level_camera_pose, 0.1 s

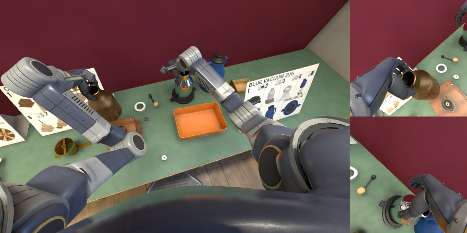R -6 558 537, 1 100 3, -45 -2 89, 86, tips 15 -4 124, 21 97 125, 4 97 125, -13 98 122, -28 97 106. L -325 432 340, -1 100 4, 14 4 -99, 49, tips 15 -16 124, 22 -80 125, 4 -80 125, -12 -74 122, -28 -75 109. Base. Head -10 62. Camera 750, 0 88 47, 100 0 0
R499639384501600503455498589086t500500500i500500500m500500500r500500500l500500500 L419608335499600504514504401049t500500500i500500500m500500500r500500500l500500500 B500500500 E500500

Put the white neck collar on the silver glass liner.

R488645381500600503448497586087m500501501 L419608335499600504514504401034t503472493i498519497m500509498
